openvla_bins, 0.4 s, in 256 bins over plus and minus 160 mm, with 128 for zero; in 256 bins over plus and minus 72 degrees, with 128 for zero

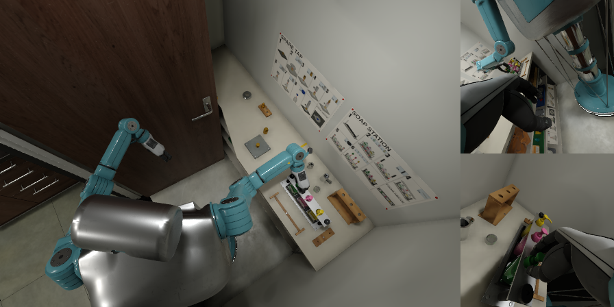R 339 154 1196, 3 36 93, 34 87 -35, 18, tips 14 29 124, 24 63 125, 7 62 125. L -330 13 1173, 5 36 93, -88 -43 21, 45, tips 16 -17 125, 24 -76 126, 6 -77 126. Base. Camera 2169, -2 -34 -94

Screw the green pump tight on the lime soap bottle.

128 127 129 129 154 200 7 128 128 128 128 128 128 128 128 128 128 128 128 128 128 128 118 128 128 128 128 128 128 128 128 128 128 128 128
